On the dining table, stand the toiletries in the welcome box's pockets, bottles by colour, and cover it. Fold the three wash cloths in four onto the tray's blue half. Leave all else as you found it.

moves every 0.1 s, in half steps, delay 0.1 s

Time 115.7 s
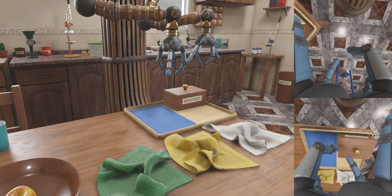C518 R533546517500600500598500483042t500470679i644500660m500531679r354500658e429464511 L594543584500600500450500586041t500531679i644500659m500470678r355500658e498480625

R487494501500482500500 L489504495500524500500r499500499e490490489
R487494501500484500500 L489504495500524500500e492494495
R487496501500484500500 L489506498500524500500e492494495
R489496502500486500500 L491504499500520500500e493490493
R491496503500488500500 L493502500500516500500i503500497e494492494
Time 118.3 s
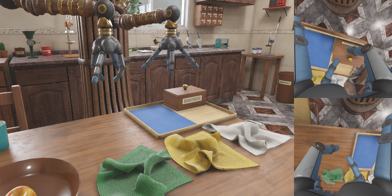C518 R455545473500600500598500480042t500470679i644500660m500531679r354500658e353459488 L530545523500600500500500600041t500531679i644500660m500470678r354500657e447478585

L503500505498500499500 B499465479
B499472484
B500480488
B500488492
B501495497
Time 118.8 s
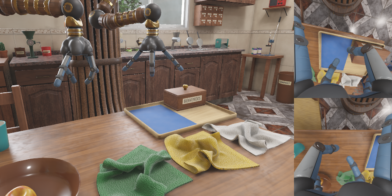C518 R428545463500600500596500473042t500470679i644500660m500531679r354500658e327459485 L507545507500600500508500600041t500531679i644500660m500470678r354500657e428478575

B506497500
B514494500
B523490500
B531486500
L497500495 B538482500
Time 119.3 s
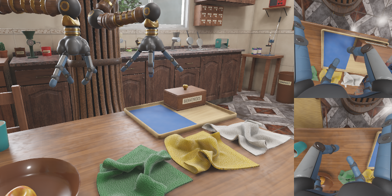C518 R429545458500600499596500472042t500470679i644500660m500531679r354500658e328459479 L507545501500600499508501600041t500531679i644500660m500470678r354500657e429478569

B543479500
B546478501
B547479501
B547479500
B546479500
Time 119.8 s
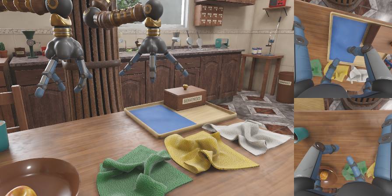C518 R430545427500600500596500472042t500470679i644500660m500531679r354500658e330459447 L509545471500600500508500600041t500531679i644500660m500470678r354500657e431478537

B542481500
B536483500
B530486500
B523490500
B514494500
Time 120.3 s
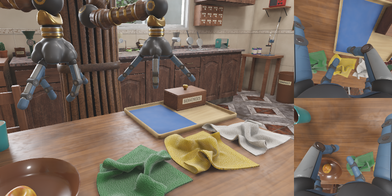C518 R432545406500600500596500472042t500470679i644500660m500531679r354500658e331459428 L511545450500600500508500600041t500531679i644500660m500470678r354500657e432478519

hold
R500496506
hold
hold
hold
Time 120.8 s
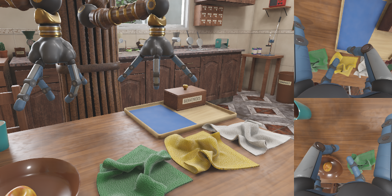C518 R432545403500600500596500473042t500470679i644500660m500531679r354500658e332459425 L511545447500600500508500600041t500531679i644500660m500470678r354500657e432478516

hold
hold
hold
hold
hold
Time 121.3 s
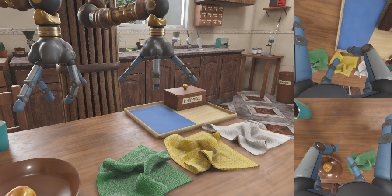C518 R432545402500600500596500472042t500470679i644500660m500531679r354500658e332459425 L511545446500600500508500600041t500531679i644500660m500470678r354500657e433478515

L502498501
L505498497
L507496496498500499500
L510492492
L513490489497498497500e512506495
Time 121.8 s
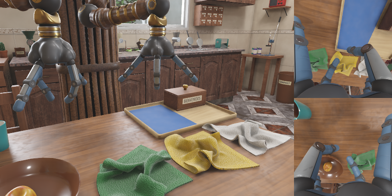C518 R432545402500600500596500472042t500470679i644500660m500531679r354500658e332459425 L512544445500600499508501600041t500531679i644500660m500470678r354500657e434478514

L516488488e516508496
L518486486497500497500e519506493
L522484481495500497500e519506491
L525482478495498495500e522508489
L525480476495498495500e524508488
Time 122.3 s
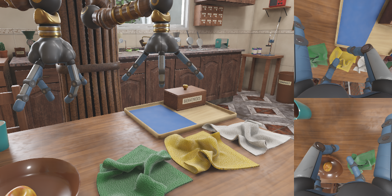C518 R432545402500600500596500472042t500470679i644500660m500531679r354500658e332459425 L516541441503600497507503600041t500531679i644500660m500470678r354500657e437479513

L529478477495498495500e528508489
L531478477495498495500e530510489
L531478475493498494500e532510490
L533476476494498492500e534512490
L533476476496500493500e536512491
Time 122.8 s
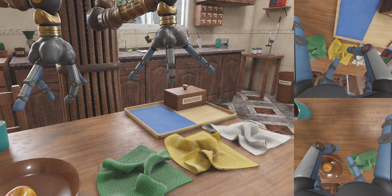C518 R432545402500600500596500472042t500470679i644500660m500531679r354500658e332459425 L525535432509599493505507600041t500531679i644500660m500470678r354500657e447483509

L533476478496500493500e539512494
L535476478494498492500e538512496
L534478480494500492500e540514496
L533482484496500493500e544514499
L531484485498500491500e545514502
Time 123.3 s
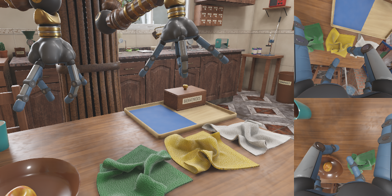C518 R432545402500600500596500472042t500470679i644500660m500531679r354500658e332459425 L534529425516598490505509599041t500531679i644500660m500470678r354500657e455486508

L528486487498500491500e545514504
L527488491498500491500e544514506
L526492495500500492500e545514508
L523498498500500494500e544514512
L520504503502500494500e543514516
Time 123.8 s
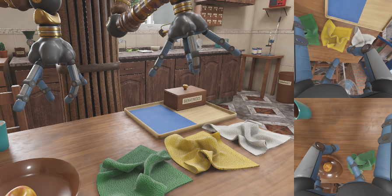C518 R432545402500600500596500472042t500470679i644500660m500531679r354500658e332459425 L542526421523597490505509599041t500531679i644500660m500470679r354500657e468489510

L517510507504500493500e543514518
L513516512504502493500e542514522
L510520517505502495500e539514525
L506526522505500495500e536512526
L502532525507500496500e533512530
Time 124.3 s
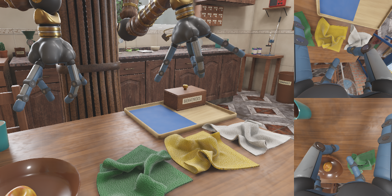C518 R432545402500600500596500472042t500470679i644500660m500531679r354500658e331459425 L546530424530595495506503600041t500531679i644500660m500470679r354500657e482494518

L495538528509502498500e532510529
L486540527508502500500e526510528
L476540520506502502500e520508524
L464538509503502503500e516504517
L454532494500502506500e513502506
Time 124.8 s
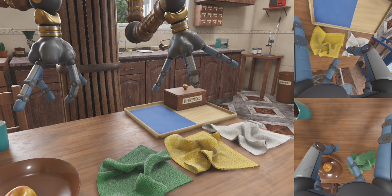C518 R432545403500600500596500472042t500470679i644500660m500531679r354500658e331459425 L543540430532595501507496600041t500531679i644500660m500470679r354500657e488497525

L445524475497504510500e510498492
L435516456493504511500e507496481
L429506442489504511500e507492473
L425496432488504513500e509490467
L426488428486504515500e512488462
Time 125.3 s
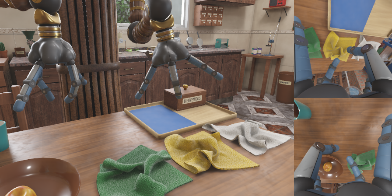C518 R432545402500600500596500472042t500470679i644500660m500531679r354500658e331459425 L527547420524597497510500599041t500531679i644500660m500470679r354500657e490497524

L427486431486502515500e514488462
R501498502 L430486436488502513500e517486461
L434486443490504514500e519486461
L441486449490502514500e519486466
L445490456491502512500e523484467
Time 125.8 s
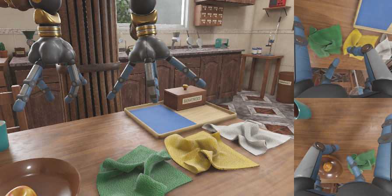C518 R432545402500600500596500472042t500470679i644500660m500531679r354500658e332459425 L506544401513598487512512599041t500531679i644500660m500470679r354500657e494493514

L452492462493502511500e525484469
L457494468495500509500e527484470
L461498475497500510500e528484472
L468502481497500510500e528484474
L474506487500498508500e529486477
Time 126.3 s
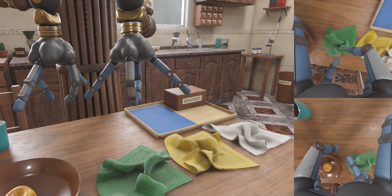C518 R432545402500600500596500472042t500470679i644500660m500531679r354500658e332459425 L492543391504598483511517598041t500531679i644500660m500470679r354500657e500489506

L479508492500498506500e530486479
L486510496500498506500e530484479
L492514500503496505500e530484481
L495516503505496505500e530484481
L498518508505496503500e531486485
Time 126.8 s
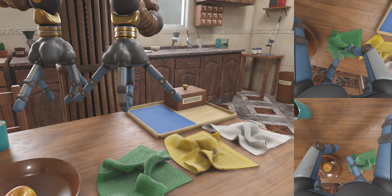C518 R432545402500600500596500472042t500470679i644500660m500531679r354500658e332459425 L486547388500599485507515599041t500531679i644500660m500470679r354500657e510485501

L503520511503494503500e530486487
L505522514505494503500e530486489
L508522515506494502500e528486489
L512522518506496502500e525486490
L514522518506496502500e525486492
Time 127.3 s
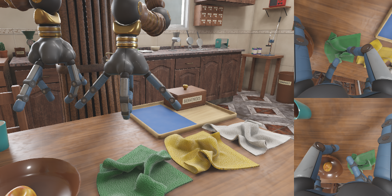C518 R432545402500600500596500472042t500470679i644500660m500531679r354500658e331459425 L487553391499599489502511599041t500531679i644500660m500470679r354500657e516483499

L516520519506494500500e523486492
L516520519506494500500e523488492
L516520519506494502500e520490493
L516518519504494501500e518490494
L516516519504496499500e516490494
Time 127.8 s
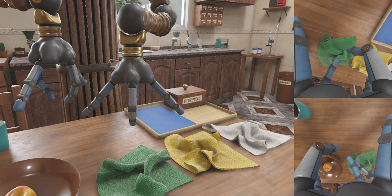C518 R432545402500600500596500472042t500470679i644500660m500531679r354500658e331459425 L491559395499600495496505600041t500531679i644500660m500470679r354500657e522481499

L514514516504496499500e515490492
L514512516504496499500e512492493
L513510514504496499500e510492494
L510510511e508492494
L508506510502498501500e508494494
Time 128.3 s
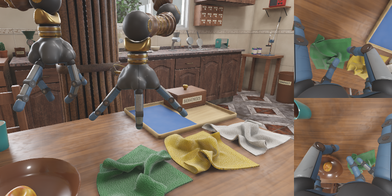C518 R432545402500600500596500472042t500470679i644500660m500531679r354500658e331459425 L495564399500600499492501600041t500531679i644500660m500470679r354500657e526479499

L508504508e505494495
hold
hold
L499498504
hold
hold
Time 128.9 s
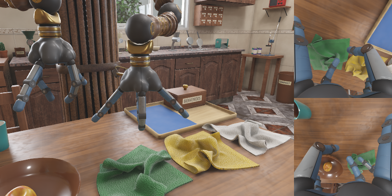C518 R432545402500600500596500472042t500470679i644500660m500531679r354500658e331459425 L496565400500600500491500600041t500531679i644500660m500470679r354500657e527479499

L501504504
L501510504
L501518502
L501526502
L501534502
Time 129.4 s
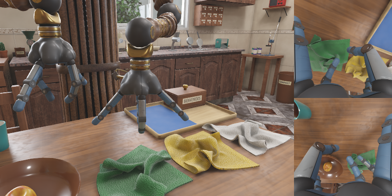C518 R432545402500600500596500472042t500470679i644500660m500531679r354500658e331459425 L496569400500600500491500600041t500531679i644500660m500470679r354500657e527479499

L501538504
L501540504
L501540504
L501540502500498500500
L501538502
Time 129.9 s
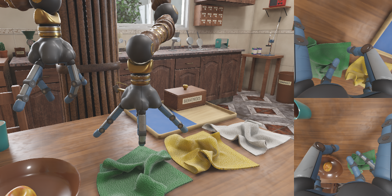C518 R432545402500600500596500472042t500470679i644500660m500531679r354500658e331459425 L496580401500600500491500600041t500531679i644500660m500470679r354500657e523479498

L501534502
L501528504
L501520502
L501512502
hold
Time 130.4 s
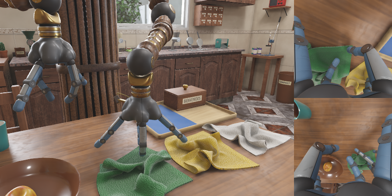C518 R432545402500600500596500472042t500470679i644500660m500531679r354500658e331459425 L497589401500600501490499600041t500531679i644500660m500470679r354500657e519479495

L501500504
hold
hold
hold
L501500502
L501502502
